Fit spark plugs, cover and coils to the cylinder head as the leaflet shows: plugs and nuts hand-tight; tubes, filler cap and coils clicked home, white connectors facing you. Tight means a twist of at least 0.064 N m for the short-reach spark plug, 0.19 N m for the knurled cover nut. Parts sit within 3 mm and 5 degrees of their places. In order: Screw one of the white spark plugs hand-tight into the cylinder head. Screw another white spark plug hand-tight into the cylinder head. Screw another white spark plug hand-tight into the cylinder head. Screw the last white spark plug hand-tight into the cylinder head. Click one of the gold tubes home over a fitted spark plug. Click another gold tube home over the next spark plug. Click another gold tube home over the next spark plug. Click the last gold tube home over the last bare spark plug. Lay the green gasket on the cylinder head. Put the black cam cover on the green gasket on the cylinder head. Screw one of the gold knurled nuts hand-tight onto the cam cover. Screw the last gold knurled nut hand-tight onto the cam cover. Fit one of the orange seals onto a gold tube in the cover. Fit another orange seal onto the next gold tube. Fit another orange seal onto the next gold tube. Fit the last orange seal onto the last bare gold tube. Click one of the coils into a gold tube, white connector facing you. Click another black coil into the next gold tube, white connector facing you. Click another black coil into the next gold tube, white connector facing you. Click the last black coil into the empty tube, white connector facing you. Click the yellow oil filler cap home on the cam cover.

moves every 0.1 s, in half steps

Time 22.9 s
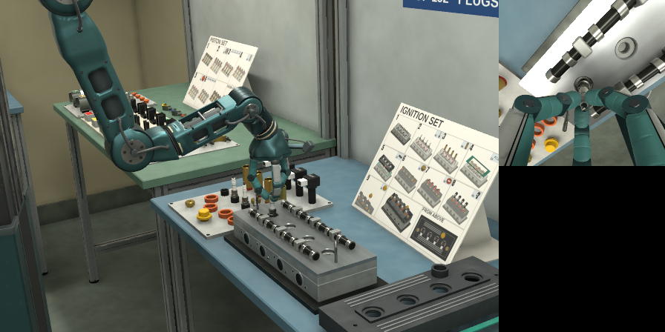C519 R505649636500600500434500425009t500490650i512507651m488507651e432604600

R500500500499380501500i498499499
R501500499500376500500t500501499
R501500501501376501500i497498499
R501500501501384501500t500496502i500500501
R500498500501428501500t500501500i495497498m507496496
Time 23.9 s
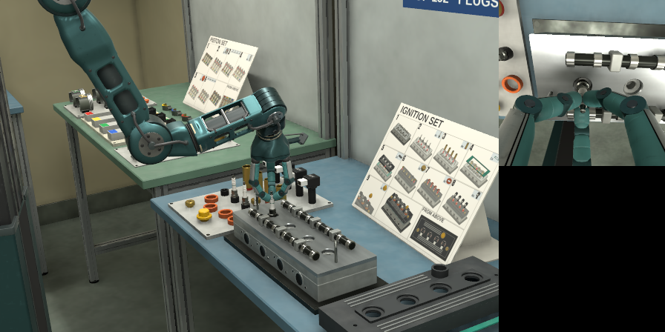C519 R505649636499600500488500401006t500491649i509505650m488507651e440601600

R499500501499626499500t500505497i490494494m513492492
R499498501500618497500t500506497i489494493m514492492
R497498503500576497500
hold
hold
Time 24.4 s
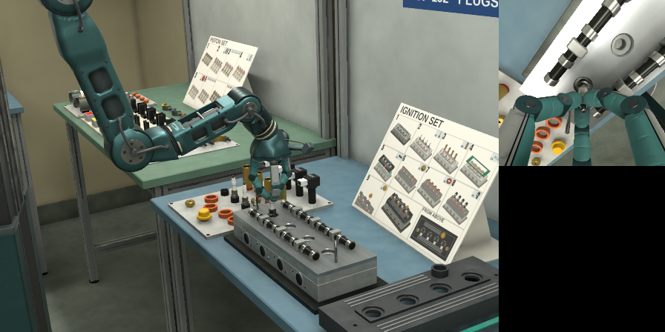C519 R505649635500600500421500438005t500491649i510506650m489506651e431604600

Ri488493493m513493492
R499500501500500500500
hold
Rm514493492
Rm514493492
Rt500505498i490494494m512494494
R499498501500496500500t500502499i496498498m505497498
R497498503500488500500t500499500i501500500m500500499
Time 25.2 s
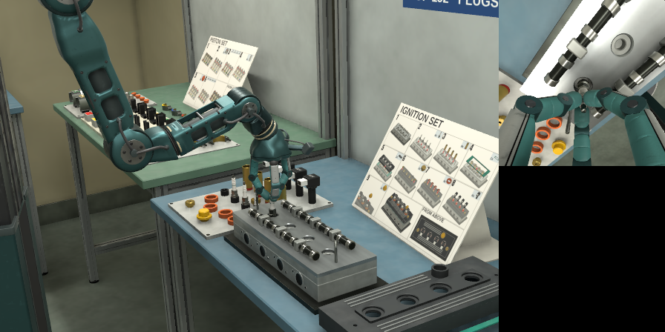C519 R505649635500600500421500438006t500491650i510506650m489507651e431604600

R497500503499450501500m500500499
R497500500499408501500
R499500499500382500500i498499499
R500500500500376500500
R501500501500374500500t500501499
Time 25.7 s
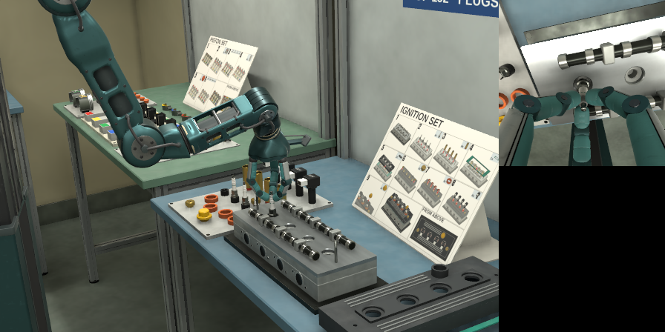C519 R504649636500600499488499401009t500489650i512507651m488507651e440602600

R503500500501378501500t500495503i502501501m497502502
R501498501501420501500t500499501i497499499m503499499
R501498501501476501500t500504498i491495495m509495495
R500500500499540501500t500511495i486492492m515491491
R501500499500590500500
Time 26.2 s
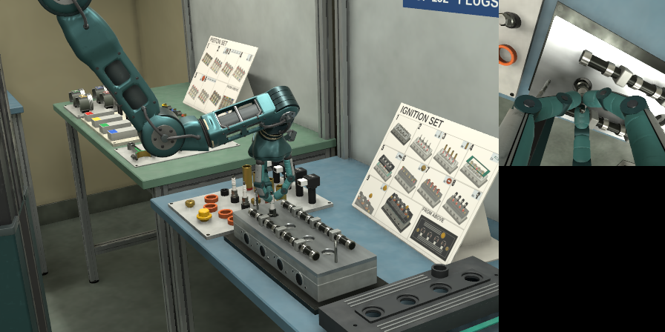C519 R505649636500600500533500406006t500490650i509505650m488507651e447598602

R500498500500582500500t500507497
R499498501500540500500
hold
hold
R500500500500504500500t500505497i491495495m511494494
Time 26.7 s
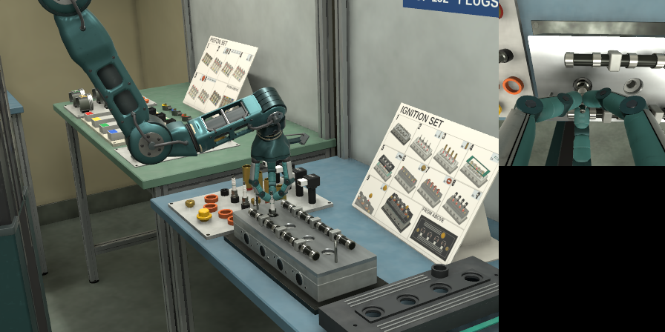C519 R505649636499600500497500400005t500491650i509505650m488507651e442601600

R499498501500516497500t500502499i497498498m504498498
R497498500499554499500t500499500i501500500m499500500
R497500500500592500500t500499500i501501500
R497500500500612500500t500498500m499501500
R497500500499608499500t500499500
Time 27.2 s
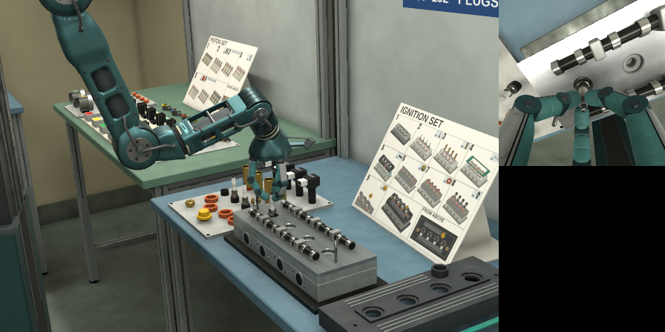C519 R505649636499600500444499417009t500489650i511507651m487508651e434603600

R499500501500570497500m500500499
R501500501501530499500m501499500
hold
Ri498499498
R499500501499498499500t500495502i502501501m499501501
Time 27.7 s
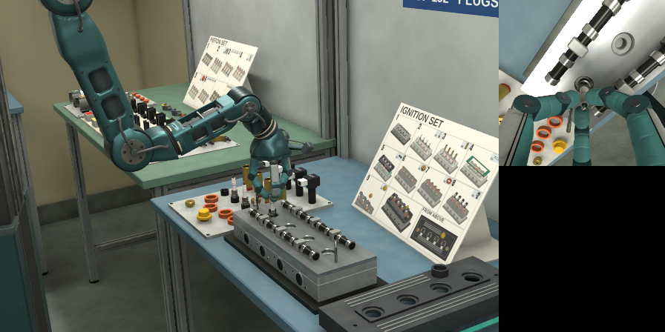C519 R505649636500600500421500439010t500489650i512507651m487507651e431604600

R499500501499494499500
R500500500500484500500i502501502
R499500499499444501500
R500500497499402501500
R501500499500380500500i499500500
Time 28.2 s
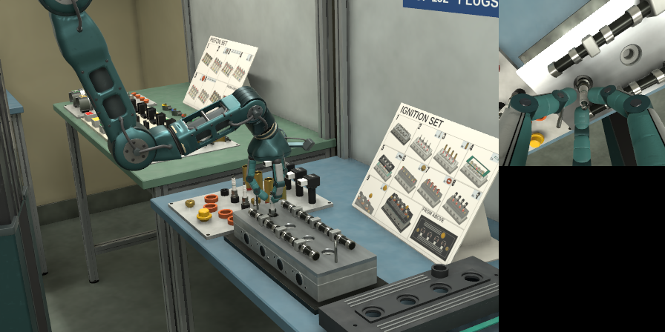C519 R504649636500600499450499414016t500484652i515508653m486508652e434603600

R503500500501376501500
R503500500501376501500
R503498500501384501500t500502500i497499500m501499500
R501498501501428501500t500504500i496498500m503498500
R499498501501486501500t500504500i496498500
